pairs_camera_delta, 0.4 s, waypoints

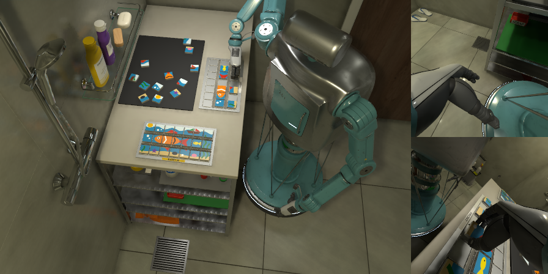R 147 -315 1839, 0 54 84, -12 83 -54, 36, tips 15 21 124, 21 71 125, 4 72 125. L 393 324 1868, 5 -15 99, 69 -71 -14, 96, tips 15 12 123, 21 -106 124, 4 -106 125. Base. Camera 2219, 0 -54 -84

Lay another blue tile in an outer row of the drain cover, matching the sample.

R: position x=+0 y=+6 z=+10 rotation rx=+0.1 ry=+0.1 rz=-0.1 grip=-15 thumb thumb_x=+1 thumb_y=+11 thumb_z=-2 index index_x=+0 index_y=-7 index_z=-1 middle middle_x=+0 middle_y=-3 middle_z=-1 | L: position x=+0 y=+0 z=+1 | base forward=+0 left=+0 turn_left=+0.0
